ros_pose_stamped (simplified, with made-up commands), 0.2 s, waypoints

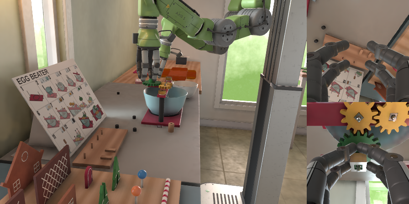R 464 65 1009, 25 -4 -97, -1 100 -4, 0, tips 18 -8 146, 18 5 146, -18 21 147, -18 -20 147. L 437 468 1087, 0 0 -100, -41 91 0, 27, tips 19 21 147, 18 -21 147, -18 -21 147, -18 21 147. Base. Camera 289 1304 1269, 14 -94 -31, -99 -16 3
right_pose: {position: {x: 0.4637, y: 0.0646, z: 1.0090}, orientation: {x: -0.005, y: 0.992, z: -0.020, w: 0.128}}
right_gripper: {position: 0.0000}
right_thumb: {thumb_x: 0.0183, thumb_y: -0.0077, thumb_z: 0.1461}
right_index: {index_x: 0.0184, index_y: 0.0053, index_z: 0.1462}
right_middle: {middle_x: -0.0184, middle_y: 0.0209, middle_z: 0.1466}
right_ring: {ring_x: -0.0184, ring_y: -0.0197, ring_z: 0.1466}
left_pose: {position: {x: 0.4365, y: 0.4677, z: 1.0866}, orientation: {x: -0.208, y: 0.978, z: -0.001, w: 0.001}}
left_gripper: {position: 0.0266}
left_thumb: {thumb_x: 0.0186, thumb_y: 0.0212, thumb_z: 0.1465}
left_index: {index_x: 0.0184, index_y: -0.0214, index_z: 0.1467}
left_middle: {middle_x: -0.0184, middle_y: -0.0212, middle_z: 0.1467}
left_ring: {ring_x: -0.0184, ring_y: 0.0207, ring_z: 0.1469}
base: {forward: 0.0000, left: 0.0000, turn_left: 0.000}

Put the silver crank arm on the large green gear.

right_pose: {position: {x: 0.4636, y: 0.0639, z: 1.0055}, orientation: {x: -0.004, y: 0.992, z: -0.015, w: 0.128}}
right_gripper: {position: 0.0002}
right_thumb: {thumb_x: 0.0183, thumb_y: -0.0053, thumb_z: 0.1452}
right_index: {index_x: 0.0184, index_y: 0.0022, index_z: 0.1441}
right_middle: {middle_x: -0.0184, middle_y: 0.0160, middle_z: 0.1450}
right_ring: {ring_x: -0.0184, ring_y: -0.0149, ring_z: 0.1447}
left_pose: {position: {x: 0.4368, y: 0.4676, z: 1.0869}, orientation: {x: -0.205, y: 0.979, z: 0.002, w: 0.000}}
left_gripper: {position: 0.0271}
left_thumb: {thumb_x: 0.0187, thumb_y: 0.0214, thumb_z: 0.1466}
left_middle: {middle_x: -0.0184, middle_y: -0.0219, middle_z: 0.1467}
left_ring: {ring_x: -0.0184, ring_y: 0.0208, ring_z: 0.1469}
base: {forward: 0.0006, left: 0.0004, turn_left: 0.000}
